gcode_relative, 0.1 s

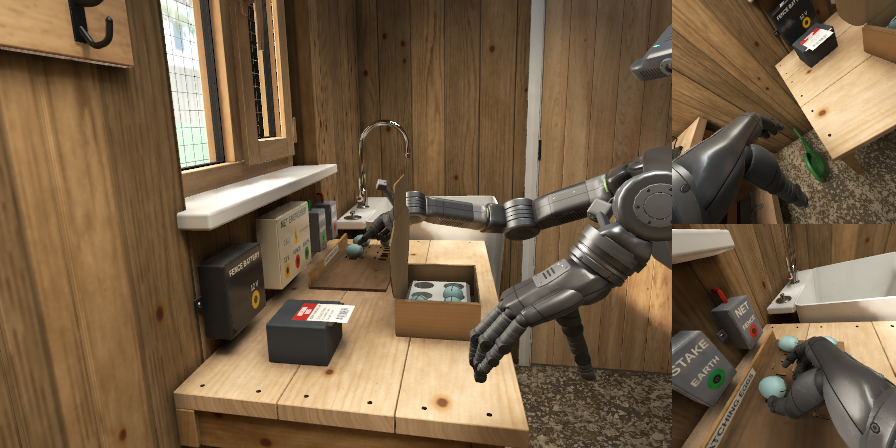R 770 -356 869, 76 -1 -65, -1 -100 0, 32, tips 15 15 124, 15 79 126, 7 43 74, -10 40 66, -22 39 60. L 420 436 918, 0 0 -100, -100 0 0, 96, tips 15 12 123, 21 -106 124, 4 -106 125, -13 -107 122, -28 -104 102. Base. Camera 512 968 1209, 24 -95 -21, -97 -24 -5

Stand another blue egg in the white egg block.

T1 G91 G1 X4.8 Y0.4 Z-10.2 A0.0 B0.0 C0.0 S31.9
T2 G91 G1 X0.3 Y0.0 Z-0.2
